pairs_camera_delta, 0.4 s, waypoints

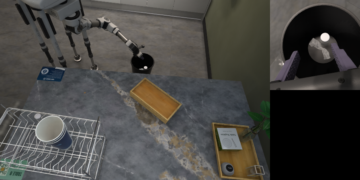R 57 -351 1843, 35 20 92, 65 66 -39, 66. Base. Camera 1704, 4 -54 -84

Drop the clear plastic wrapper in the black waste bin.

position x=+0 y=-5 z=-11 rotation rx=-0.1 ry=-0.1 rz=+0.0 | base forward=+0 left=+0 turn_left=+0.0
